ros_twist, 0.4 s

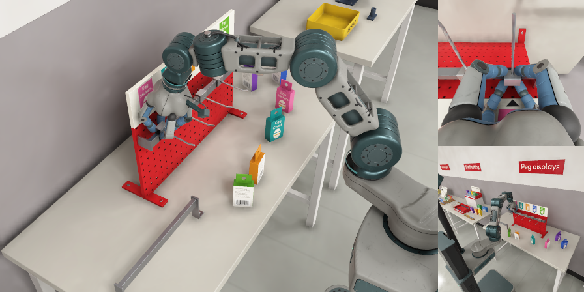R 719 91 246, 30 0 -95, 69 69 22, 26, tips 0 -22 155, 23 0 155, 0 22 156, -22 0 156. Base. Camera 95 866 1073, 37 -64 -67, -87 -50 0

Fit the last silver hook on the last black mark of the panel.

twist: {linear: {x: 0.000, y: 0.000, z: -0.002}, angular: {x: -0.01, y: -0.01, z: 0.00}}
gripper: {position: 0.011}
thumb: {thumb_x: 0.000, thumb_y: -0.012, thumb_z: 0.007}
index: {index_x: 0.017, index_y: 0.008, index_z: 0.013}
middle: {middle_x: -0.003, middle_y: 0.012, middle_z: 0.008}
ring: {ring_x: -0.012, ring_y: 0.008, ring_z: 0.006}
cmd_vel: {linear: {x: 0.000, y: 0.000}, angular: {z: 0.000}}
